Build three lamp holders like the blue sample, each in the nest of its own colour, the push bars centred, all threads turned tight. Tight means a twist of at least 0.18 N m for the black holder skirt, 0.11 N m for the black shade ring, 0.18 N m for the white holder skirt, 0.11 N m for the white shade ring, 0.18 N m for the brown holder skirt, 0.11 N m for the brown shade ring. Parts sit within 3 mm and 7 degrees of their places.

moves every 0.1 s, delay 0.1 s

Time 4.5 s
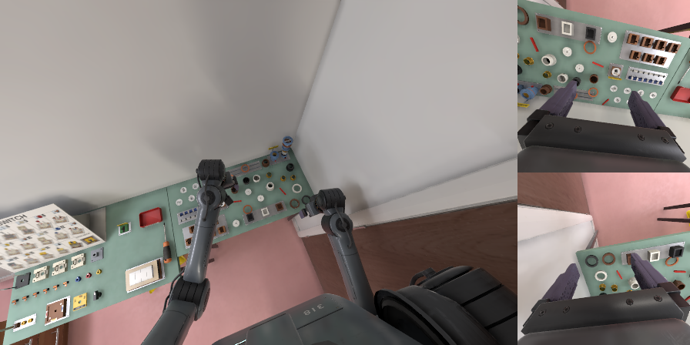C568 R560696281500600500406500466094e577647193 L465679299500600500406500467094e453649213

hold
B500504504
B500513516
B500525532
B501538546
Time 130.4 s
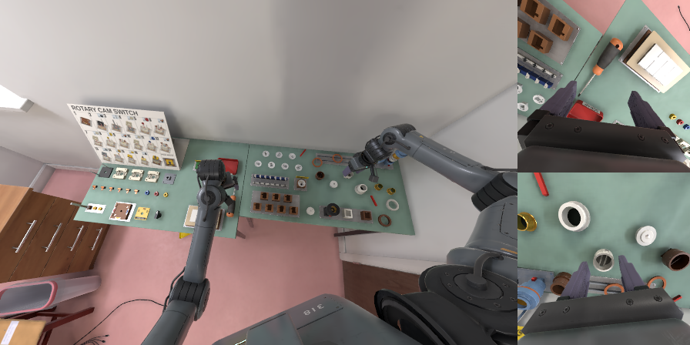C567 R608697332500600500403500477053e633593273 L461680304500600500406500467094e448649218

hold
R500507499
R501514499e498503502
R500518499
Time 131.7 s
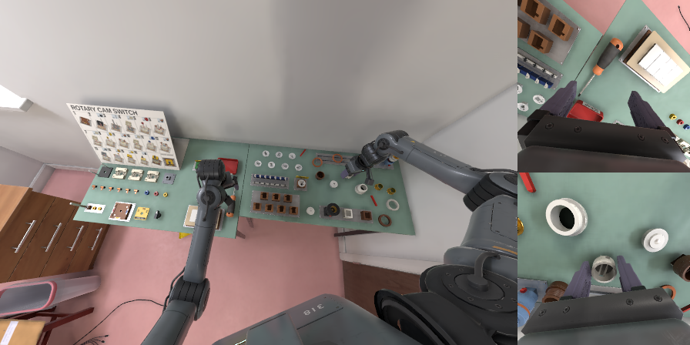C567 R608705332500600500403500477039e631596274 L461679304500600500406500467094e448649218

hold
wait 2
R499492495500499500490
R497484488
R496485476500498500500
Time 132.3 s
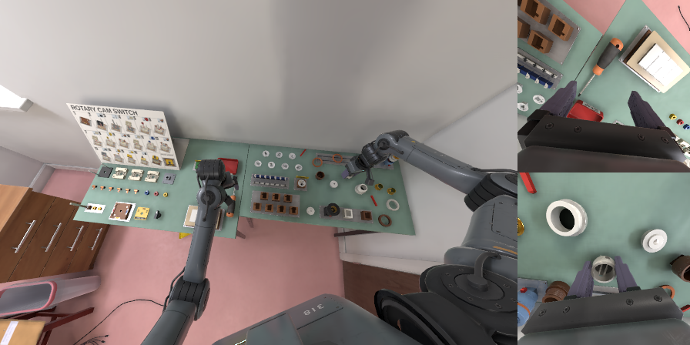C567 R611700331500600500403500477039e636590273 L463677305500600500405500468094e450646219

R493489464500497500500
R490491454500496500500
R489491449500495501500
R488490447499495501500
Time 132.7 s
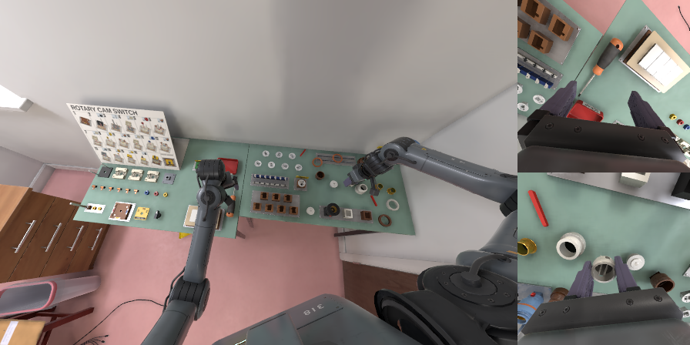C567 R604697313500600501404501472039e640581265 L461679303500600500406500467094e448649218

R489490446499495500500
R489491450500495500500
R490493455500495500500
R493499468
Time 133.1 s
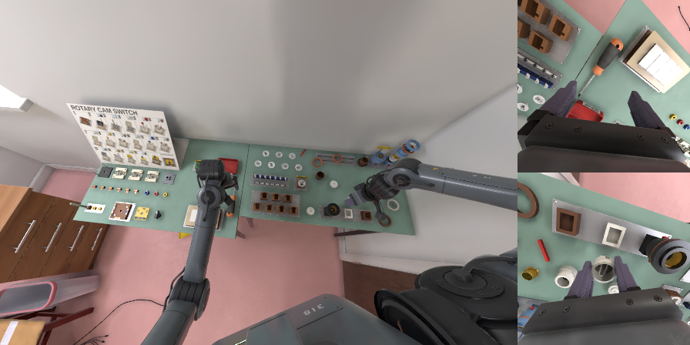C567 R602690291500600501406501465040e646567260 L463677305500600500405500468094e450646219

R496506482500498501500
R499506492
hold
hold
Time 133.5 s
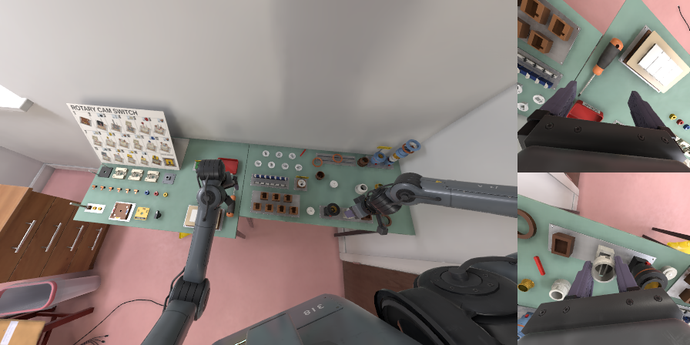C567 R598694283500600501408500462039e643569259 L461679303500600500406500467094e448649218

hold
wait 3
R500504500
R500508500499500499500
R500509500
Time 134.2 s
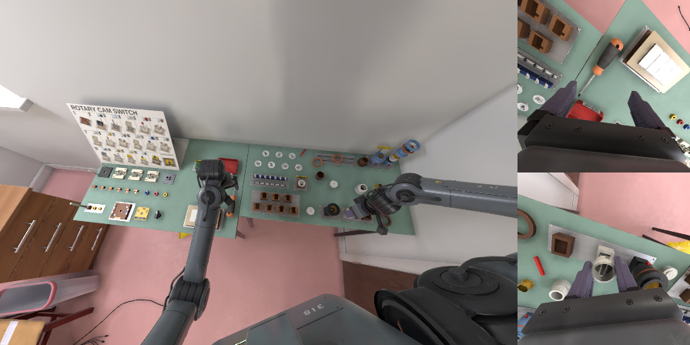C567 R598696283500600500408500462039e643571260 L461679304500600500406500467094e448649218

R500508500
hold
R500502500
hold
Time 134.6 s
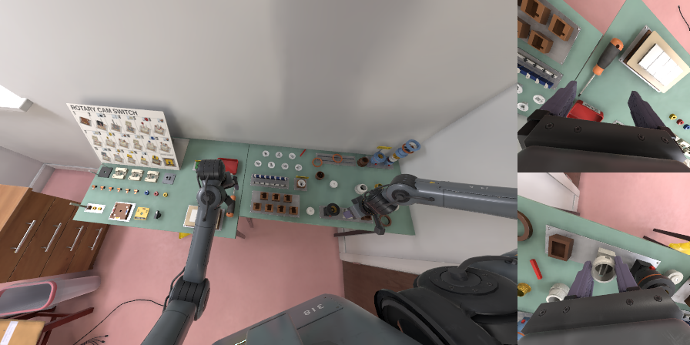C567 R601696284500600500407500462039e645570261 L463677305500600500405500468094e450646219

R500500500
R500501500
R500503500
R499505500500500500510
hold
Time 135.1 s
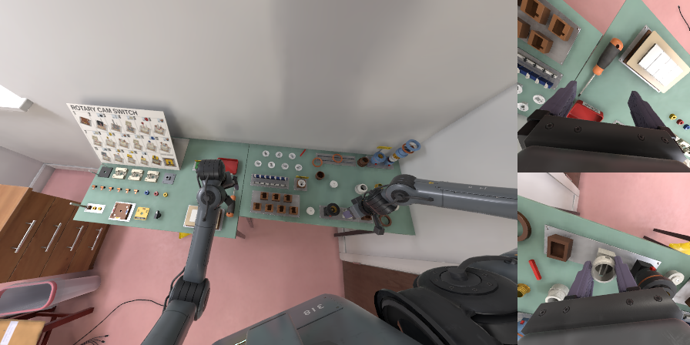C567 R598699283500600500408500462039e643574260 L461679304500600500406500467094e448649218

hold
hold
hold
hold
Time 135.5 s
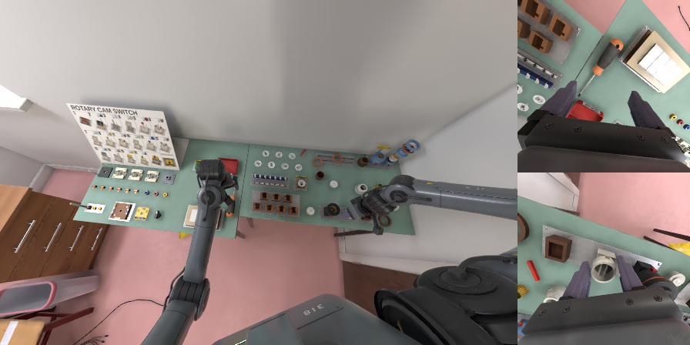C567 R600697284500600500407500462049e645572261 L463677305500600500405500468094e450646219

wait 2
R501490500500500500471
R502479501
R509477506500501500500
R518481511500503500500
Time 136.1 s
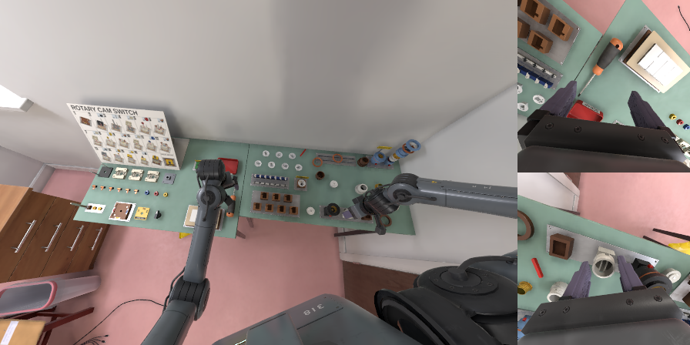C567 R599694284500600500408500462038e644568259 L461679304500600500406500467094e448649218

R533489518500504499500
R538496523500504500500
R542500525500505500500
R544501526500506500500
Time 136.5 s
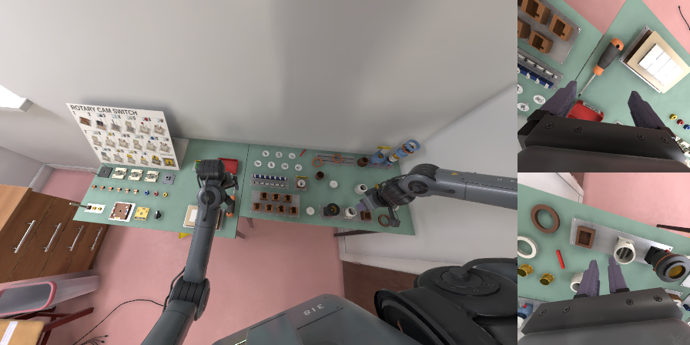C567 R615687292500600500405500468020e646559258 L463677305500600500405500468094e450646219

R543500525500506500500
R538501522501505500500
R528510517501503500500
R518520511500502500500
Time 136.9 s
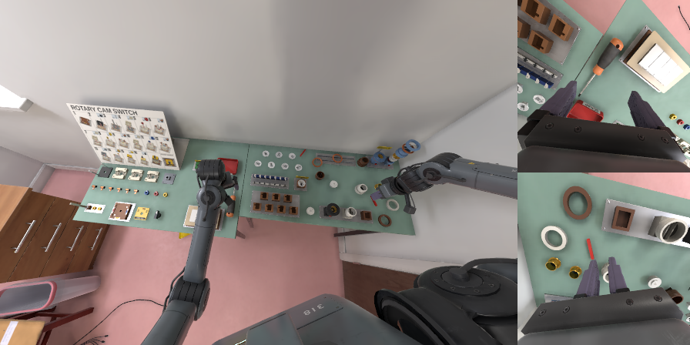C567 R633688303500600500403500476020e646561258 L463677305500600500405500468094e450646219

R508524505
R503523501
R501515500
hold
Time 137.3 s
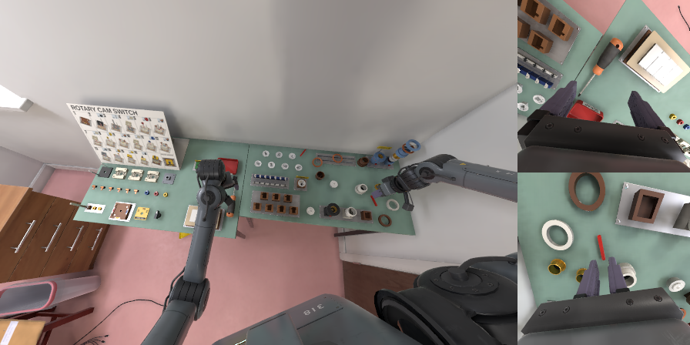C567 R636697305500600500403500477020e646568260 L463677305500600500405500468094e450646219

R500500500
hold
hold
R500507500
R500513501
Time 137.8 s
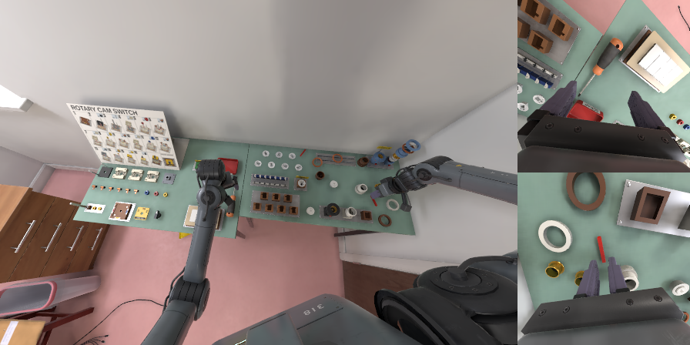C567 R634701304500600500403500476020e643572260 L461679304500600500406500467094e448649218

R499515500
R500514500
R501508500
hold
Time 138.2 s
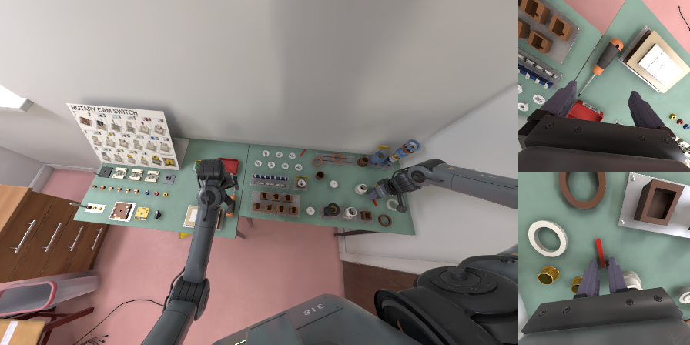C567 R634708304500600500403500477020e642577261 L461679304500600500406500467094e448649218

R500500501
R500500500500501500480
hold
R500500500
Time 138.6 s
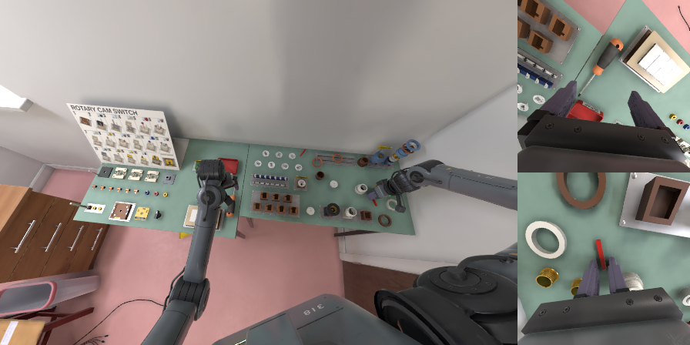C567 R636705305500600500402500478020e645575262 L463677305500600500405500468094e450646219

hold
hold
hold
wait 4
R500489500
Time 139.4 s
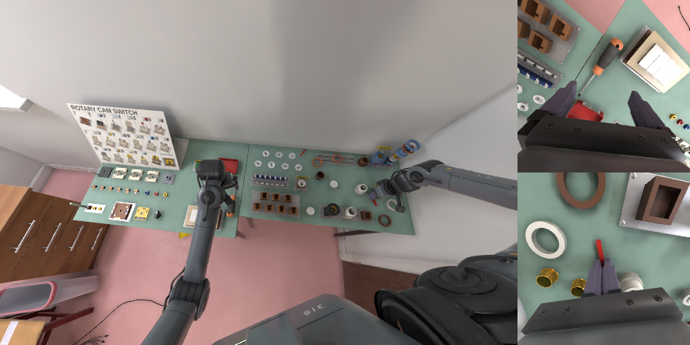C567 R634708304500600500403500477006e642577261 L461679304500600500406500467094e448649218

R499478500
R497473500500501500500
R490474499500503500500
R479479498500506500500
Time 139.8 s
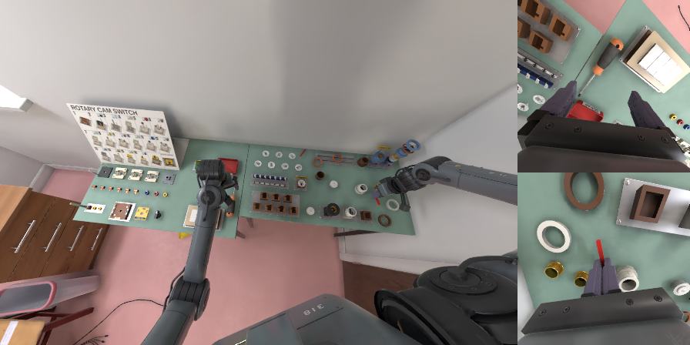C567 R635696305500600500402500479006e646566260 L463677305500600500405500468094e450646219

R469486497500509500500
R460490496499511500500
R454490496499513500500
R454491496500514500500
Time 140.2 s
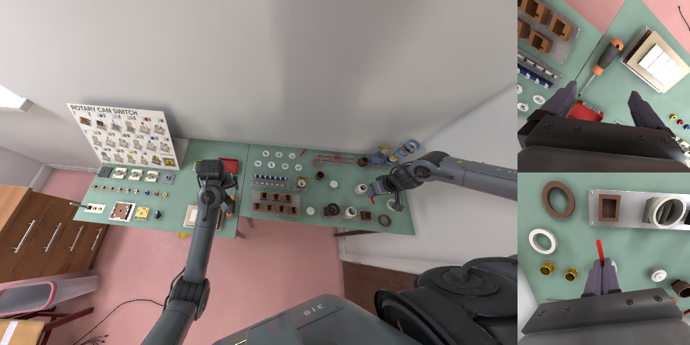C567 R620689304500600500400500494006e646565260 L463677305500600500405500468094e450646219

R459494496500512500500
R470504497500509501500
R480516499500506501500
R490522499500503500500
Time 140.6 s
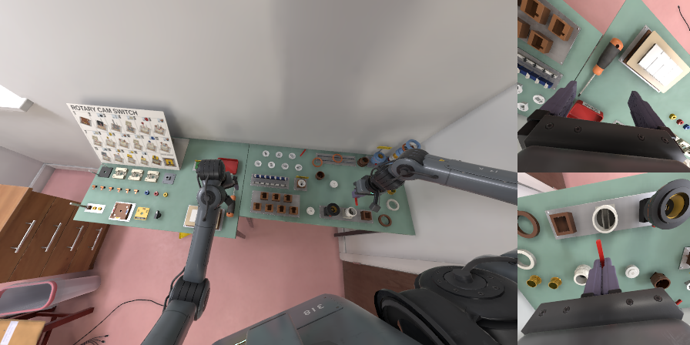C567 R602692302500600500400500510006e642576262 L461679304500600500406500467094e448649218

R496522499
R500514500
hold
hold
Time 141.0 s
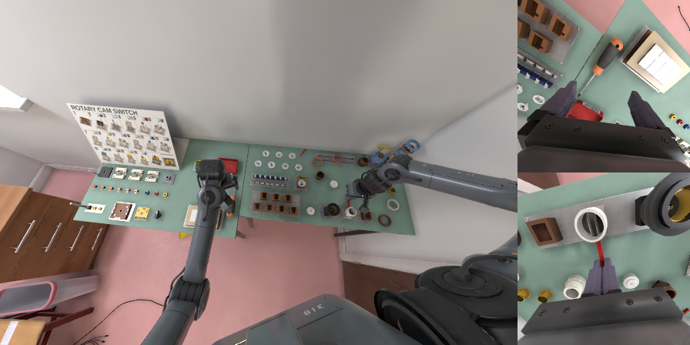C567 R600699301500600500401500511006e641581263 L461679303500600500406500467094e448649218

hold
hold
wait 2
R500490502
R500479503
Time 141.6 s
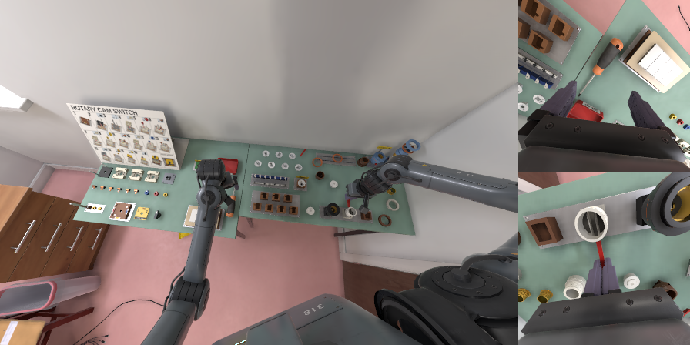C567 R600698302500600500401500511006e641580263 L461679303500600500406500467094e448649218

R499477499
R498482492
R495490480
R493497470
